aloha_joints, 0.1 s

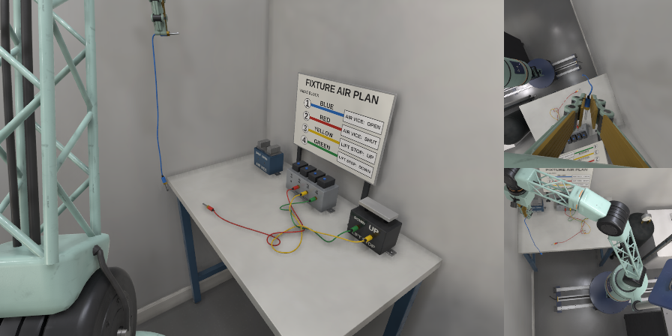R joints 29 24 67 1 89 91, 713 -366 1456, 0 1 -100, 87 -49 0, 13. Torso joints 155. Camera -235 -86 1485, 74 -47 -48, -54 -84 0
[0.498, 0.419, 1.171, 0.013, 1.556, 1.581, 0.07, 0.155]

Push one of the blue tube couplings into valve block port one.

[0.539, 0.462, 1.106, 0.004, 1.569, 1.697, 0.04, 0.155]
